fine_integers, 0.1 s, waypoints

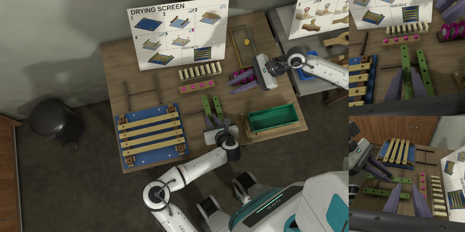R 546 -185 975, 25 69 -68, 94 -34 0, 30. L 502 -66 869, 62 -22 -75, -33 -94 0, 23. Base. Camera 366 203 1921, 21 -13 -97, -54 -84 -1
54629,-18472,97473,-20648,-14539,-9035,2963,50207,-6643,86918,27949,-4747,10454,2276,0,0,0

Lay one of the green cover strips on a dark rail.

54627,-18447,97486,-20657,-14544,-9032,2963,50911,-4709,88460,27965,-4736,10433,0,24,-4,-2
